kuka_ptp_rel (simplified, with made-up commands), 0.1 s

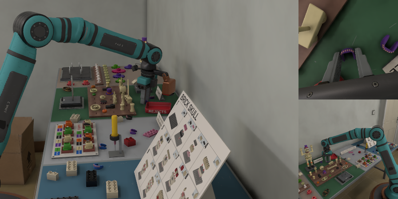R joints -32 21 90 7 72 63, 708 434 14, -10 7 -99, 54 84 0, 29. Base. Camera 591 -1406 641, 7 94 -32, 100 -7 0

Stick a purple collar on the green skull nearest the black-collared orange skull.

PTP_REL {A1 0.03, A2 -0.31, A3 -0.41, A4 -0.07, A5 0.59, A6 0.06}
GRIP(26.0)
